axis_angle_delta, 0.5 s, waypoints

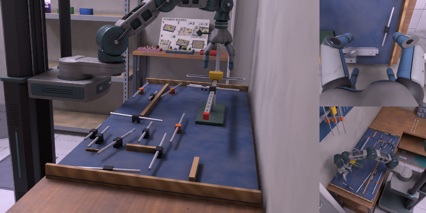R 640 264 159, 0 0 -100, 70 72 1, 138, tips 0 -77 157, 79 0 158, 0 80 158, -80 0 158. Base. Camera 696 -1388 445, -18 94 -29, 98 20 3

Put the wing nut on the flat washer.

position: -3.9 2.0 1.4; rotation: 0.00 0.00 1.00 12.1; gripper: 9.5; thumb: 0.0 2.5 0.0; index: -2.2 0.0 0.0; middle: 0.0 -2.1 0.0; ring: 2.2 0.0 0.0
base: 0.0 0.0 0.0
